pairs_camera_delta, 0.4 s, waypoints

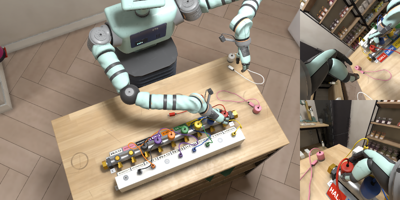R 353 72 1551, 53 -2 85, 59 73 -35, 28, tips 13 17 105, 20 57 105, 5 58 104. L 402 -150 1453, 4 39 92, -37 -85 38, 20, tips 12 -17 105, 13 -61 106, 5 -36 62. Base. Camera 1572, -4 -39 -92

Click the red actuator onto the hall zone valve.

R: position x=+1 y=+5 z=+12 rotation rx=+0.2 ry=-0.3 rz=+0.2 grip=-15 thumb thumb_x=+2 thumb_y=+28 thumb_z=-9 index index_x=-2 index_y=-14 index_z=-5 middle middle_x=+0 middle_y=-12 middle_z=-4 | L: position x=+1 y=+1 z=+0 rotation rx=+0.1 ry=+0.0 rz=+0.0 grip=+1 thumb thumb_x=+0 thumb_y=+0 thumb_z=+0 index index_x=+0 index_y=+0 index_z=+0 middle middle_x=+0 middle_y=+0 middle_z=-1 | base forward=+0 left=+0 turn_left=+0.0
